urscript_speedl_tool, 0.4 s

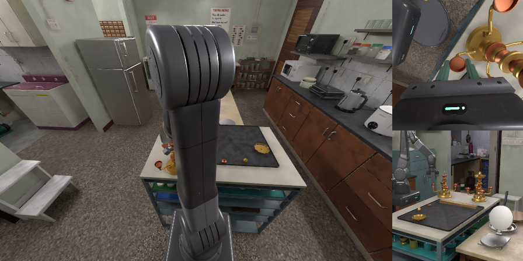R -56 558 433, -3 100 2, -59 -3 81, 38. Base. Camera 679, 0 61 79, 100 0 0

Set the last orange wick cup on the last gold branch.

speedl(in_tool([0.001, 0.002, 0.034, -0.01, 0.00, 0.00]), a=5)
rq_move(254)
set_base([0.000, 0.000, 0.000])
